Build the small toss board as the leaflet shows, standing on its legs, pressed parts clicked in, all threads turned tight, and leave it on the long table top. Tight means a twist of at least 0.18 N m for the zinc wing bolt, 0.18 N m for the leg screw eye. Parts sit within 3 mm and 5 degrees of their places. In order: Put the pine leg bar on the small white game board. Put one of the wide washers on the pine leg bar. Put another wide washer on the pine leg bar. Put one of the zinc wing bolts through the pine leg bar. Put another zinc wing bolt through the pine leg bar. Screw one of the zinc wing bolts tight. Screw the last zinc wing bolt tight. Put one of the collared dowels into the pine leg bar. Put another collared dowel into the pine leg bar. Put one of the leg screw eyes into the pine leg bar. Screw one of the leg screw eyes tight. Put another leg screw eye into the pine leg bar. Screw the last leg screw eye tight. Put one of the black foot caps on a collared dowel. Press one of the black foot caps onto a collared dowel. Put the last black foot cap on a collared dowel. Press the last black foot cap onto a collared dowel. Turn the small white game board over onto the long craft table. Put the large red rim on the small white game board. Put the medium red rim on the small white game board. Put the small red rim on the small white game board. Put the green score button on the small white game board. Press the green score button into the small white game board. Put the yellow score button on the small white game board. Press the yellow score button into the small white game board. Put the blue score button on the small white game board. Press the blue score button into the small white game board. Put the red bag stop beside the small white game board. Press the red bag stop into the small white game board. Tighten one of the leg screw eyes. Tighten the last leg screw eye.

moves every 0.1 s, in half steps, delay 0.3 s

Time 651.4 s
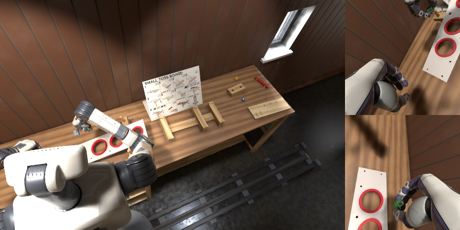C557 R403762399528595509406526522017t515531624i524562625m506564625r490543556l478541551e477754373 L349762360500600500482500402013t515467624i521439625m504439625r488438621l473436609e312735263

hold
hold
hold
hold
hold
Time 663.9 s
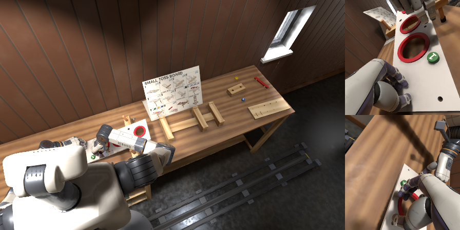C557 R421806385526596513407528475036t515521624i524572625m507572625r490540566l479539559e506757365 L377830399529595509425528440014t515468625i521439625m504438625r488438621l473436609e350757310

R609456502483454492500
R593462503486460493500 Lt499504500
R567472504488470493500 Li500501500
R538484503492482496500
R517494503
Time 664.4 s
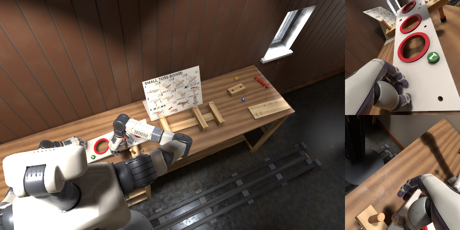C557 R449794385527596511427527437036t515521624i524572625m507572625r490540566l479539559e526743370 L377829399528595509425528440014t516467625i521438626m504438625r488438621l473436609e350757310

Li499500500
hold
hold
R499506503
R502512503
R505520504
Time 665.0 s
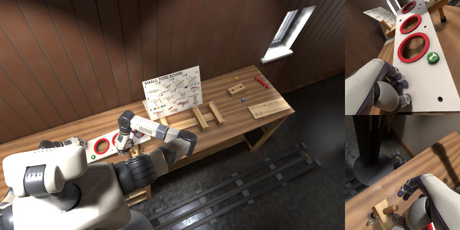C557 R456791385528596510435526428036t515521624i524572625m507572625r490540566l479539559e531737371 L377830399529595509425528440015t515468624i521439625m504438625r488438621l473436609e350757310

R507526507
R507530507
R506530506
R505524504
R503516505 Lt500502501i501500500
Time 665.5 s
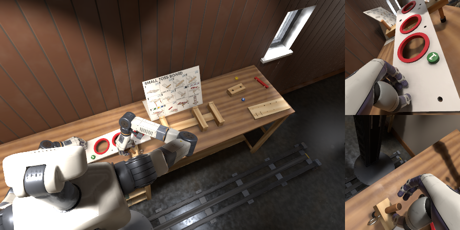C557 R458795385528595509435526428036t515521624i524572625m507572625r490540566l479539559e531738370 L377830399529595509425528440015t515468624i521439625m504438625r488438621l473436609e350757310

hold
hold
hold
Rt500505500i500495500m500495500
hold
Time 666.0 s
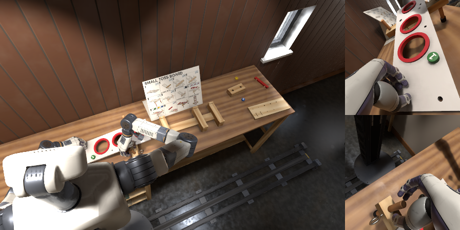C557 R458799386528595510435526428036t515521624i524572625m507572625r490540566l479539559e531739369 L377830399529595509425528440014t515467625i522439625m504438625r488438621l473436609e350757310

Ri500495500m500495500
R499502503t500504500i500495500m500495500 Li499500499
Ri500495500m500495500 Lt499503500
Rt500503500i500495500m500495500 Li499500500
Rt500503500i500495500m500495500
Rt500504500i500495500m500495500 Li500500501
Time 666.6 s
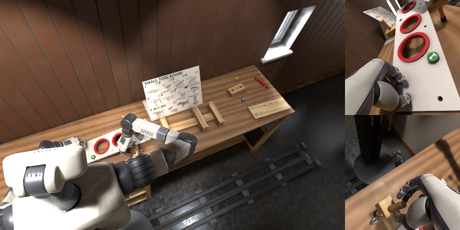C557 R459799386528595510435526428023t515527624i524565625m507565625r490540566l479539559e531739369 L377830399528595509425528440014t515467624i521439625m504438625r488438621l473436609e350757310

Ri500495500m500495500
Rt500504500i500494500m500495500
Rt500504500i500496500m500499500 Lt498503501i501498500
Rt500501500i500498499m500498499
Rt500506498i499496498m499496498r500500499
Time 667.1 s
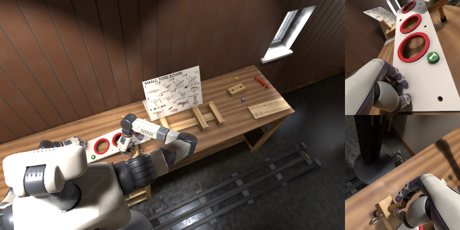C557 R458799386528596510435526428011t515531624i524558626m507558626r490540566l479539559e531739369 L377830399529595509425528440014t515468624i520440625m504438625r488438621l473436609e350757310

Rt501511496i498494497m499494497r500500497l500500497 Li500499501
Rt501512496m499494497l501500497
Ri498493498m500494498r500500497
Rm500494498r500500497l501501498 Lt499503501
Rl500500498
Rr500500497l500500498
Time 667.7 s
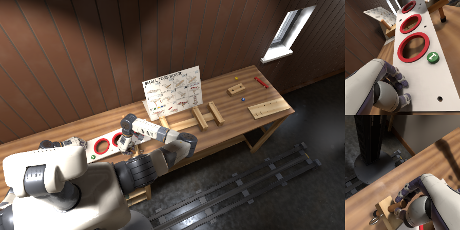C557 R459799386528595510435526428007t516534624i524557625m506556625r490540563l479539557e531739369 L377830399529595509425528440014t515468624i521440625m504438625r488438621l473436609e350757310

Rt501512496r500500497l500500498 Li500498500
Lt499503501
Ri499492497m500494497r500501498l500501498 L501512497
R496502501t500513496l500501498 L497512495
R486500497r499501498 L489510491
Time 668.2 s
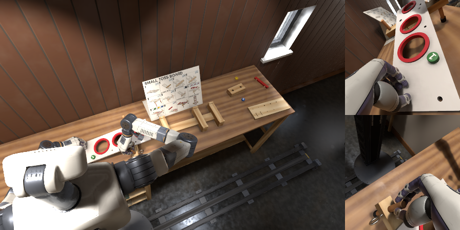C557 R458799386528596509435526428007t515533624i524556626m506556625r491540559l479540554e531739369 L377830399529595509425528440014t515468624i521439625m504438625r488438621l473436609e350757310

R474500493500498500500r499501499l500501499 L476510482
R462500487 L465510475498498501500t499505501
R454500485500496500500 L457508471498496501500
R451500484m500496498r500502499 L457508471500496500500
R452500486500496500500 L455508472t501504501i500501500
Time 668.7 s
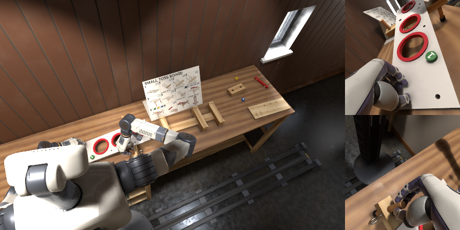C557 R456799385528595510436526428007t516533624i524555625m506554625r490541557l478541551e530740370 L374830397528595509425528440014t514467624i521437626m504438625r488438621l473436609e349757308

R456500484 L458506473500498500500t502503501
R457500485 L460506472498496501500i500501500
R456500484499496503500 L460506472t503503501
R453500483 L458504473499498498500
R454500485500496500500 L456504474499496498500t503502500
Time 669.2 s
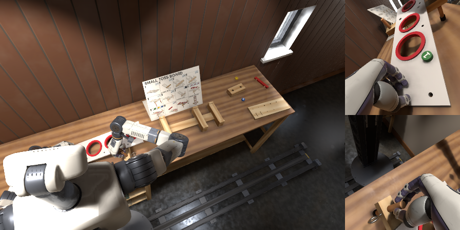C557 R446799381529595510438527426007t516533624i524556625m506554625r490543556l478542551e521745371 L363830390528596510427528438016t513469625i521438625m504438625r488438621l473436609e344757302

R455500487 L459504474t502501500
R454498485500496500500 L458504473500496500500t502500500
R455498482 L458502473
R456498484501496502500 L459502474500498500500t501500500
R457500485 L457502475500498500500t500499500
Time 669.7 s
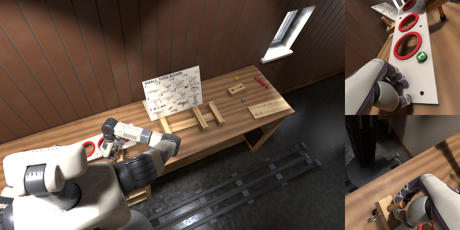C557 R435799378528595511440526425007t517533624i525556625m506554625r490543556l478542551e513748373 L353831384527596510429528435016t515470625i521438625m504438625r488438621l473436609e339757296

R458500484500496500500 L457500475500496500500t499498499e480492484
R458500484t498514496m500497499 L460500476e480490484
R458498484500496500500 L460500476500496500500
R458498484 L457500475t499500500
R458500484500496500500 L459500474
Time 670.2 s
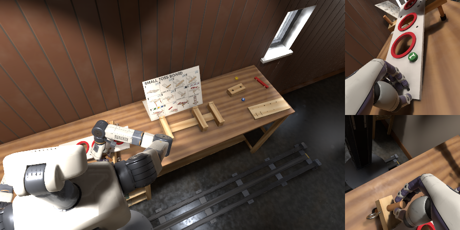C557 R424799374528595512442526423007t516533624i525556626m506554625r490543556l478542551e503751374 L342831378527596511431527433015t516468625i521438625m504438625r488438621l473436609e335756292

R458500484 L460500476500498500500
R458500484500496500500 L458500477500496500500
R458500484t498514495i497491497 L460502476500496500500
R458500484500496500500 L460500476500496500500
R458498484 L457500475
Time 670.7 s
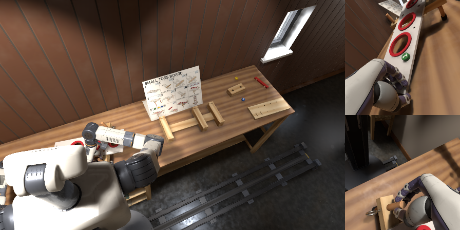C557 R414799370527595512444526422007t516533624i525557626m507554625r490543556l478542551e492753374 L332831372527596512432528432015t515468624i521438625m504438625r488438621l473436609e332754288

R458500484500496500500 L457500475500498500500
R458500484501496502500 L460500476500496500500
R460500486 L460500476
R458500484500496500500 L460502476
R461500485t501514495i498489496m500499499 L462500479500498500500
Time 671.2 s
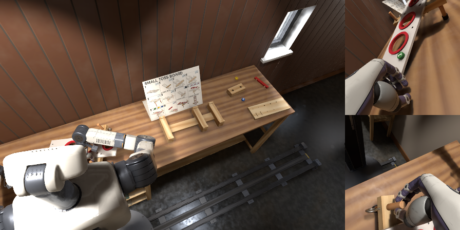C557 R403799366527595513446526420007t514533624i524557626m507554625r490543556l478542551e481754373 L321831366527596513434528430015t515468624i521438625m504438625r488438621l473436609e329752287

R469500489 L470500484
R478500493 L480500487500498500500
R489500495501498502500 L491500494
hold
L500500500
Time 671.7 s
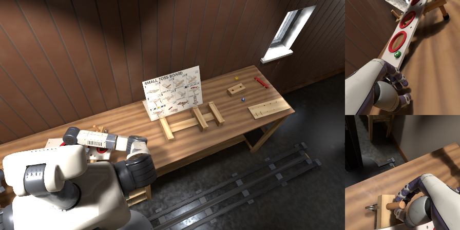C557 R394799363527595514448526419007t514533624i524557626m507554625r490543556l478542551e472754372 L312831360526595514436528429015t515468624i521438625m504438625r488438621l473436609e327750288

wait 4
R501498497
Rt502514496m500499500
hold
R499498498
hold
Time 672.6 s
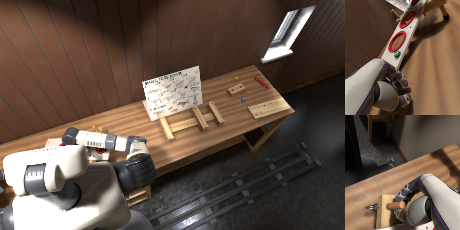C557 R393799362526596514448526419007t514533624i524557626m507554625r490543556l478542551e471754372 L311831360526596514436528428015t515468624i521438625m504438625r488438621l473436609e326750288

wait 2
L500488500
L500476500
L501458502
L510446508497498499500e479490454
L533452528494494499500e485492467
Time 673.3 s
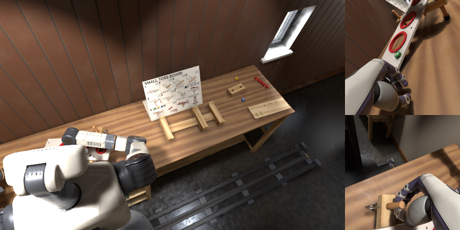C557 R393799362526596514448526418007t515533624i524557626m507554625r490543556l478542551e470754372 L311829360526596514436528428015t515468624i521438625m504438625r488438621l473436609e326750287

L559466550492492498500
L581480569488490496500
L592486581486488497500
L597488585486488497500
Rt503514495i497488495m499500500 L595490581486488497500
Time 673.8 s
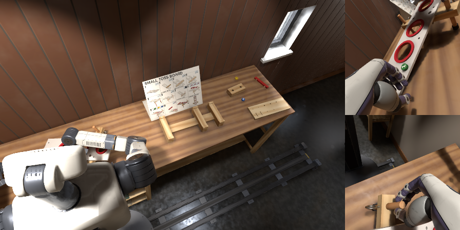C557 R393799362526595514448526419007t515533624i524557626m507554625r490543556l478542551e470754372 L319819367526596510439524424015t515468624i521438625m504438625r488438621l473436609e323749279

L593490580488486496500
L591490579488488496500
L572492562489490498500e521498553
L548494543492494498500e513496537
L523496521497496499500e507498517
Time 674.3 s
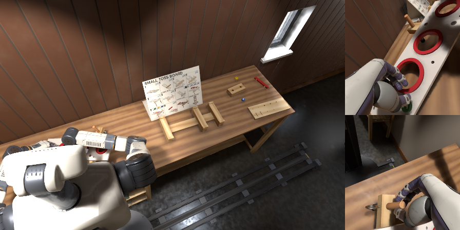C557 R393799362526595514448526418007t515533624i524557626m506554625r490543556l478542551e470754372 L344816387529596501449516416015t515468624i521438625m504438625r488438621l473436609e329752290

Rt502512497i498488496m501500500
Rt502509497i498490496
Rt502511497i498489496
Rt503513496m500499500
Rt503515495i497488495 L502504499
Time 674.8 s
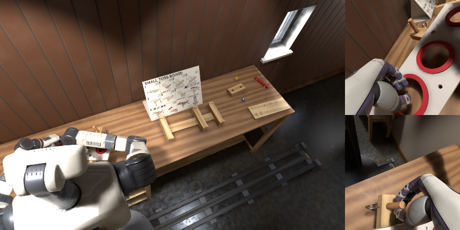C557 R393799362526596514448526418007t515533624i524557626m506554625r490543556l478542551e470754372 L353815395529596497452512413015t515468624i521438625m504438625r488438621l473436609e333751299

L502508499
Rm500499499 L504516499
L507522500
L509528499
L505526497
L502520492
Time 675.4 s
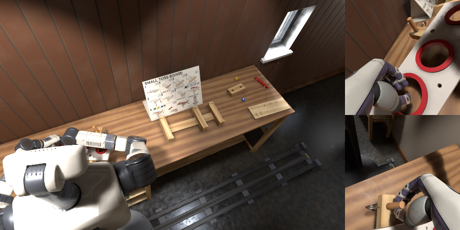C557 R393799362526595514448526418007t515533624i523557626m506554625r490543556l478542551e470754372 L353817395529596498452513413015t515468624i521438625m504438625r488438621l473436609e334752299

L495510489
L488504482500498500500
L483500478500494500500
L481500472500488500500
L480500466500482500500
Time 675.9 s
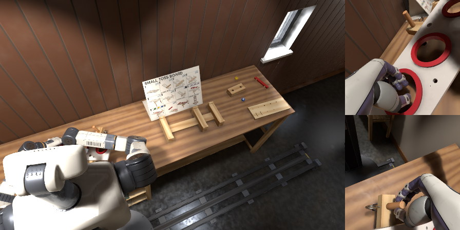C557 R393799362526596514448526418007t515533624i523558626m506554625r490543556l478542551e470754372 L354822393529596498452512413015t515468624i521438625m504438625r488438621l473436609e336754299

L478500459500476500500
L477500455500474500500t500503501
L479502454500474500500t500504501
L482502454500474500500
L486502454500474500500t499505501
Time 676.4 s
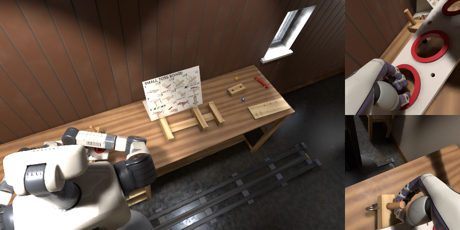C557 R393799362526596514448526418007t514534624i523558626m506555625r490543556l478542551e470754372 L349822386529596501464513408012t515465624i521438625m504438625r488438621l473436609e332755287

L488502453500472500500t499506501
Rt507513496i498488496m500497499 L491502453499472498500
L492502452499474498500t499506501
L494502458500478500500t499506501e499494448
L498502472500482500500
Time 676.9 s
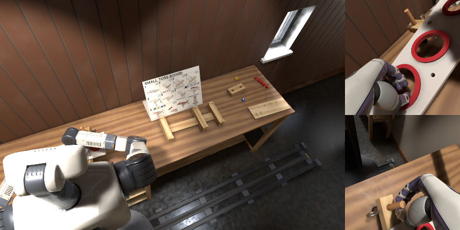C557 R393799362526596514449526418007t512534624i523557626m507556625r490543556l478542551e470754372 L345822375528596508487513402012t515465624i521438625m504438625r488438621l473436609e329754270

L499500491500488500500
Rt507512496i497487495 L503500508t499505501
L500492514
L497482509
L492470503t501498500
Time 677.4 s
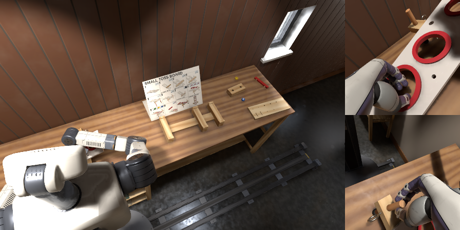C557 R393799362526595514449526418006t514535624i524558626m507555625r490543556l478542551e470754372 L344822367527595513505512401015t515468624i521438625m504438625r488438621l473436609e329754259

L489464498t501496499
L491466497
L493476497
Rt507513496i496486495 L496486498t500499500
hold
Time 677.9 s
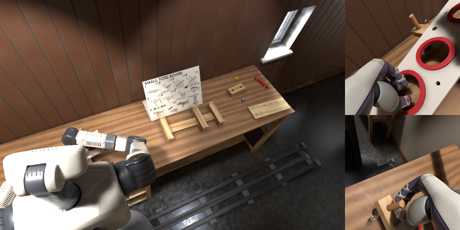C557 R393799362526595514449526418006t515535624i525558626m507555625r490543556l478542551e470754372 L342817369526596513505512401017t515470625i521438625m504438625r488438621l473436609e328752259

Ri497487495 L500498500
hold
hold
Rt503507498i498494498m500499500 L499492498
Rt499500500i499500500m500501500 L498482497
Rt500498500i499502500m500502500 L498460494498502504500
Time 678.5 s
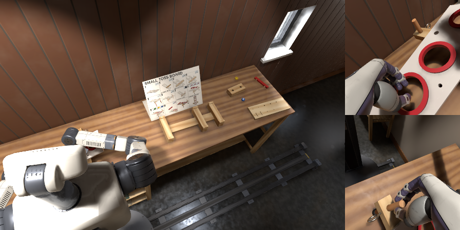C557 R393799362526595514449526418006t516534624i525557626m507555625r490543556l478542551e470754372 L342813368527595513505512401014t515468624i521438625m504438625r488438621l473436609e326751258

Rt500496500i499504500m500504500 L502438492497504507500
Rt500490500i501512499m500513500r500499502l500499501 L509412489494508513500
Rt500487500i500516498m500515499r500500504l500500503 L519394485492514517500
Rt500493500i499510499r500499504l500499503 L525382483492516520500
Ri499503500m500504500r500497504l501497504 L525380483492516520500
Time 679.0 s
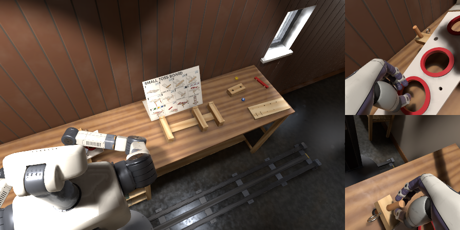C557 R393799362526595514448526418013t515531624i524561626m507558626r490543556l478542551e470754372 L341803367523597512503511401014t515468624i521438625m504438625r488438621l473436609e324748256

Ri499498500r500498504l501498505 L525380483492516520500
Ri500498500r500498504 L523386485491516518500
Rr500500502 L521412488493512514500
R500498500r500500502l500500502 L514440493495508511500
R499492498r500500502 L507470496496506505500
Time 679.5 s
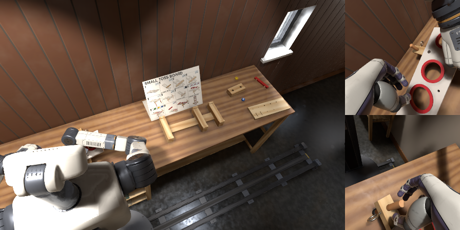C557 R393799362526595514448526418034t515522624i524572625m507571625r490540563l479539557e470754372 L347773362506600503488504401014t515468624i521438625m504438625r488438621l473436609e315739258

R496482498r500500502
R492470496 L500500500
R492460498500506500500e494484516
R504454514501522502500e519480528
R522454533503542505500e549486527
